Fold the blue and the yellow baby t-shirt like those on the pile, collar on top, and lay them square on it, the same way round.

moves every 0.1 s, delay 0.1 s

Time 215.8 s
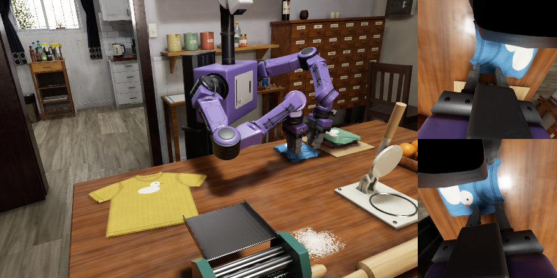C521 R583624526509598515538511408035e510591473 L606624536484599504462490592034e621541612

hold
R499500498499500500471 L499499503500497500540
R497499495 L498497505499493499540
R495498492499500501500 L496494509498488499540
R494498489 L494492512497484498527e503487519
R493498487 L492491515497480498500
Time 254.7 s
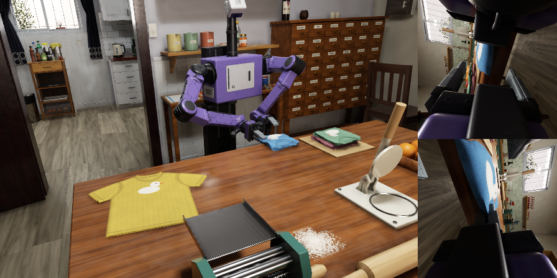C521 R562632579548518414507402483009e468592586 L579632599525517405493598516083e613553645

L509499480
L510500477
L510499476
L509499478
L508499482
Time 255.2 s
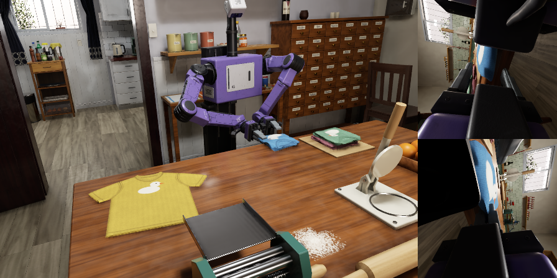C521 R562632579548518414507402483009e468592586 L582632592525517405493599516066e611550645

hold
L503500494
hold
hold
hold
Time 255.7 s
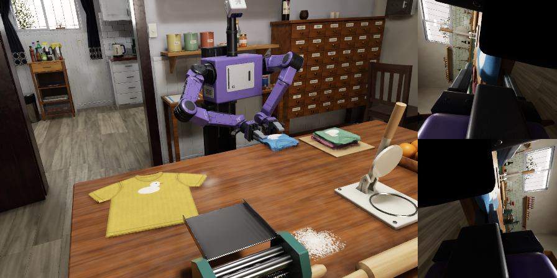C521 R562632579548518414507402483009e468592586 L584631587525517405493598516066e610548645

L500500500500500500493
hold
hold
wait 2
L499500500500500500493
hold
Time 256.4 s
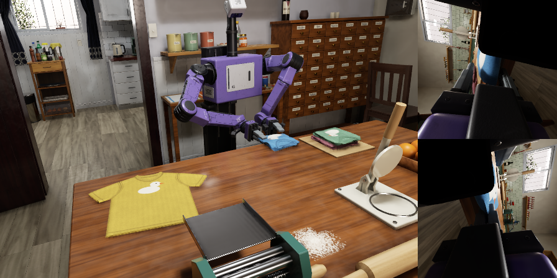C521 R562632579548518414507402483009e468592586 L584631587525517405493598516052e610548645

L500500500500500500493
hold
L500500500500500500493
hold
L500500500500500500493
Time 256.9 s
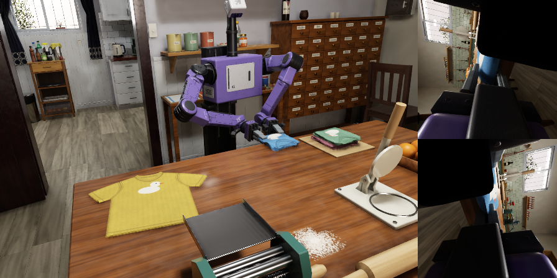C521 R562632579548518414507402483009e468592586 L584631587525517405493598516038e610548645

hold
L500500500500500500493
hold
L500499500500500500493
hold
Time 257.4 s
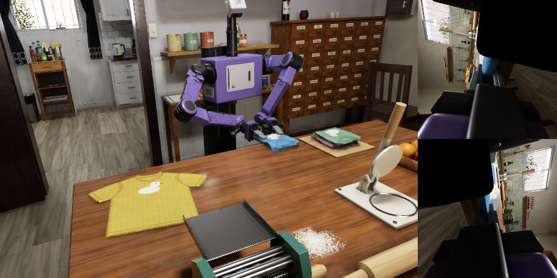C521 R562632579548518414507402483009e468592586 L584632587525517405493598516017e610548645

L500499500500500500493
hold
L500500500500500500496
hold
hold
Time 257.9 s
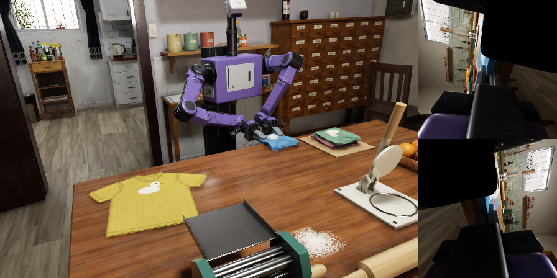C521 R562632579548518414507402483009e468592586 L584631587525517405493598516009e610548645

hold
L500500501500500500497
hold
L500500501500500500497
hold
L500500500500500500497
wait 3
R500496500 L500496500
R500490499501500501500 L501491500501500500500
R501482499 L501483499502500501500
R501475498502500501500 L501476498503500501500
R502469497502500501500 L502470497503500501500
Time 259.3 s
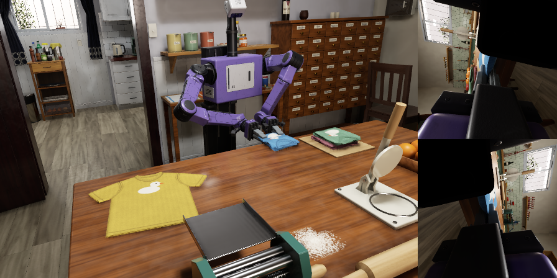C521 R562630578548518414507402483009e468590586 L584630587525518405493598516009e610546645

R502465495503500501500 L502465496503500501500
R502462494 L502463495503500501500
R503461494503500501500 L502461494
R503461493e493485496 L503461493502500501500
R505461492502500501500 L504461492502500501500
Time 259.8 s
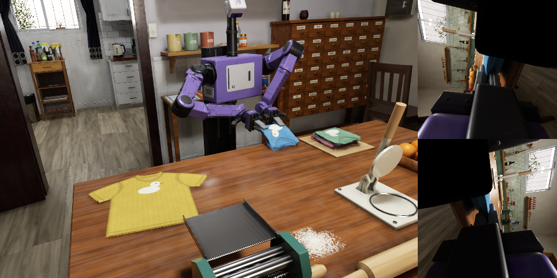C521 R563618577548522415508402480009e466584584 L585619586524522405492598521009e611532650

R506462491 L507462490
R508462489501500501500 L508462489
R510463487 L511463487501500501500
R513465486501500500500 L512465485
R516469484501500500500 L516469484
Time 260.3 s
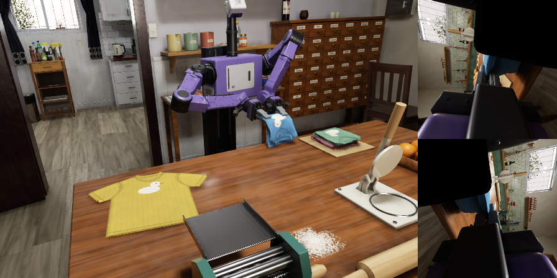C521 R565603573548525416510403477009e465578582 L587603582524524406491597523009e613519658

R519473484 L519473484501501500500
R522477484 L523477484
R523481485 L524481485
R522486488 L522486488
R518489490 L518490490
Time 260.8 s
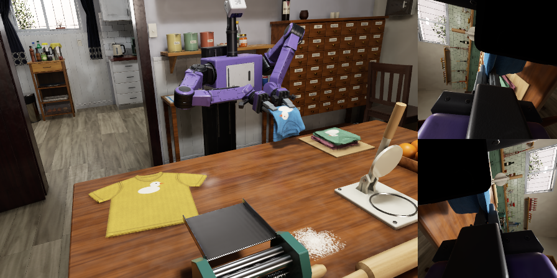C521 R572593567548525416510403476009e469574580 L594593576523525406491597524009e615512665

R512493494 L512494494
hold
L503498499
hold
hold
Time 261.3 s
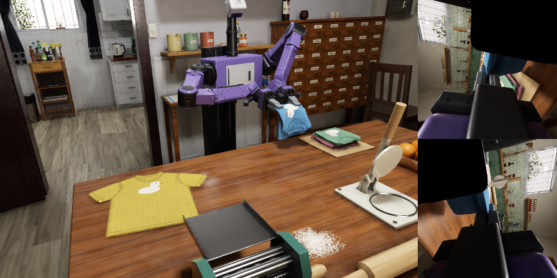C521 R577590564548525416510403476009e473573579 L599590573523526406491597524009e617511668

hold
hold
hold
hold
hold
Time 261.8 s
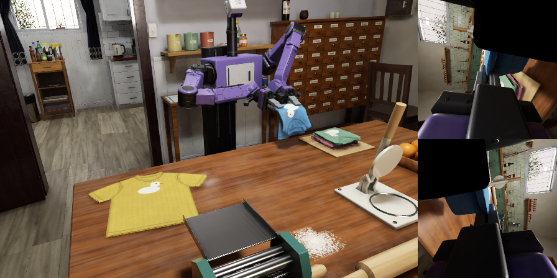C521 R577590564548525416509403476009e473573579 L599590573523525406491597524009e617511668

hold
hold
hold
hold
hold
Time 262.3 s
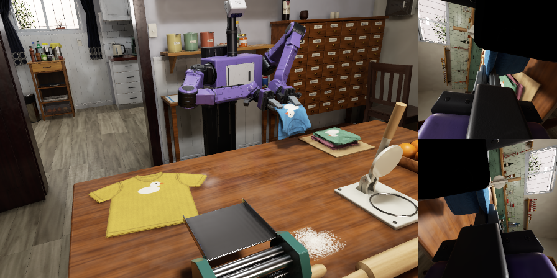C521 R577590564548525416510403476009e473573579 L599590573523525406491597524009e617511668

hold
hold
hold
hold
hold
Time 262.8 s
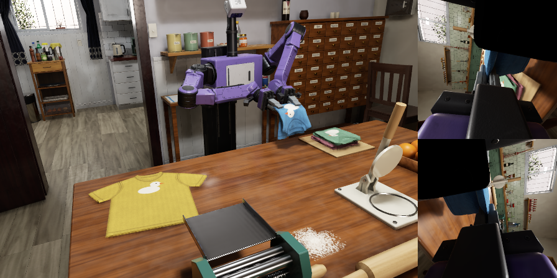C521 R577590564548525416509403476009e473573579 L599590573523525406491597524009e617511668

hold
hold
hold
hold
hold
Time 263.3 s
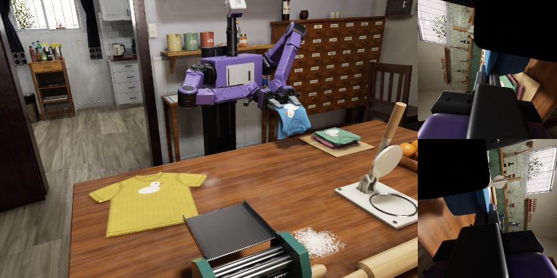C521 R577590564548525416509403476009e473573579 L599590573523525406491597524009e617511668

hold
hold
hold
hold
hold
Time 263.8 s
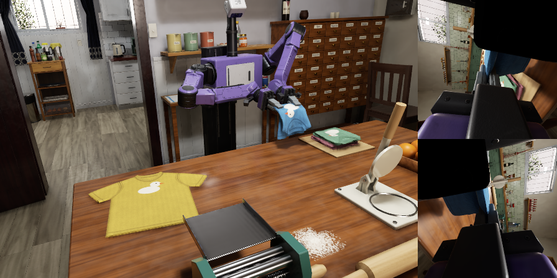C521 R577590564548525416509403476009e473573579 L599590573523525406491597524009e617511668

R504499498 L503498498
R507497496 L507497496
R513494493 L513494493
R518492490 L518492490500499501500
R523491488 L523490488
